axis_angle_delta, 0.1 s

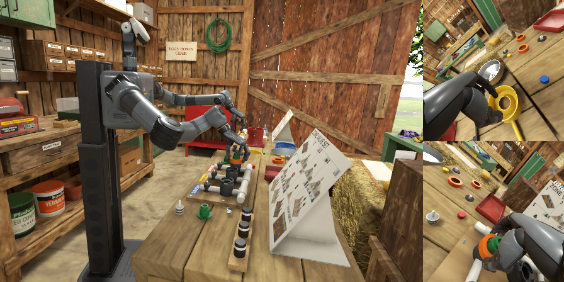R 555 -99 81, 1 0 -100, 96 -26 1, 51, tips 15 12 124, 26 79 124, 6 80 125, -14 42 57. L 609 357 130, -1 1 -100, -98 18 1, 16, tips 17 -24 123, 26 -69 124, 6 -44 75, -13 -40 66. Base. Camera 413 -1170 431, 2 97 -25, 100 -1 4

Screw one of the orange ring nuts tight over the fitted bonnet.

right position: 0.0 0.1 0.0; rotation: -0.12 -0.20 -0.97 0.5; gripper: 5.2; thumb: 0.0 -0.1 0.0; index: 0.0 0.1 0.0; middle: 0.0 0.1 0.0; ring: 0.0 -0.1 0.1
left position: 0.0 0.0 0.0; gripper: 1.6; thumb: 0.0 0.0 0.0; index: 0.1 0.0 0.0; middle: 0.0 0.0 0.0; ring: 0.0 0.0 0.0
base: 0.0 0.0 0.0
